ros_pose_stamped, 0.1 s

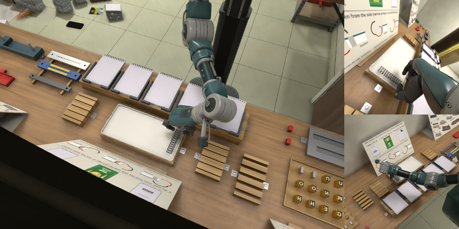R 607 -21 90, -1 -1 -100, 7 -100 1, 16, tips 17 25 107, 17 68 107, 7 44 74, -9 40 66, -21 39 59. Base. Camera 935 83 817, -46 -18 -87, -38 93 1
pose: {position: {x: 0.6073, y: -0.0207, z: 0.0901}, orientation: {x: 0.999, y: 0.037, z: -0.003, w: 0.005}}
gripper: {position: 0.0158}
thumb: {thumb_x: 0.0173, thumb_y: 0.0254, thumb_z: 0.1066}
index: {index_x: 0.0171, index_y: 0.0685, index_z: 0.1074}
middle: {middle_x: 0.0066, middle_y: 0.0438, middle_z: 0.0745}
ring: {ring_x: -0.0095, ring_y: 0.0398, ring_z: 0.0660}
little: {little_x: -0.0211, little_y: 0.0389, little_z: 0.0594}
base: {forward: 0.0000, left: 0.0000, turn_left: 0.000}

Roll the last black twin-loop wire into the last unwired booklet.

pose: {position: {x: 0.6278, y: -0.0242, z: 0.0737}, orientation: {x: 1.000, y: 0.005, z: -0.002, w: 0.003}}
gripper: {position: 0.0159}
thumb: {thumb_x: 0.0169, thumb_y: 0.0260, thumb_z: 0.1063}
index: {index_x: 0.0168, index_y: 0.0685, index_z: 0.1073}
middle: {middle_x: 0.0066, middle_y: 0.0438, middle_z: 0.0746}
ring: {ring_x: -0.0095, ring_y: 0.0399, ring_z: 0.0661}
little: {little_x: -0.0207, little_y: 0.0390, little_z: 0.0597}
